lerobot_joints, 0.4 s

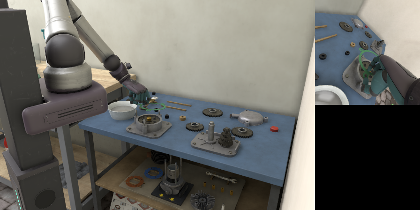R joints -71 62 -39 110 -11 30 118, 434 132 93, 2 -8 -100, 46 -88 8, 13, tips 17 25 107, 18 62 108, 7 45 64, -10 42 57, -22 41 52. Torso joints 795. Base. Camera -256 -797 572, 60 70 -38, 76 -65 -1
{"j1.pos": -70.5, "j2.pos": 62.0, "j3.pos": -38.5, "j4.pos": 109.7, "j5.pos": -10.9, "j6.pos": 30.2, "j7.pos": 117.9, "grip.pos": 14, "thumb_x.pos": 17.2, "thumb_y.pos": 25.4, "thumb_z.pos": 107.0, "index_x.pos": 17.9, "index_y.pos": 62.3, "index_z.pos": 108.2, "middle_x.pos": 6.7, "middle_y.pos": 44.8, "middle_z.pos": 64.1, "ring_x.pos": -9.8, "ring_y.pos": 42.5, "ring_z.pos": 57.3, "little_x.pos": -21.6, "little_y.pos": 41.2, "little_z.pos": 52.4, "t1.pos": 795.0, "forward.pos": 0.0, "left.pos": 0.0, "turn_left.pos": 0.0}

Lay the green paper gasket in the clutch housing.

{"j1.pos": -73.5, "j2.pos": 61.7, "j3.pos": -38.5, "j4.pos": 113.6, "j5.pos": -10.2, "j6.pos": 28.4, "j7.pos": 119.5, "grip.pos": 0, "thumb_x.pos": 16.9, "thumb_y.pos": 26.7, "thumb_z.pos": 105.5, "index_x.pos": 18.7, "index_y.pos": 57.3, "index_z.pos": 106.1, "middle_x.pos": 6.7, "middle_y.pos": 44.9, "middle_z.pos": 64.1, "ring_x.pos": -9.9, "ring_y.pos": 42.7, "ring_z.pos": 57.2, "little_x.pos": -21.3, "little_y.pos": 41.2, "little_z.pos": 52.3, "t1.pos": 795.0, "forward.pos": 0.0, "left.pos": 0.0, "turn_left.pos": 0.0}
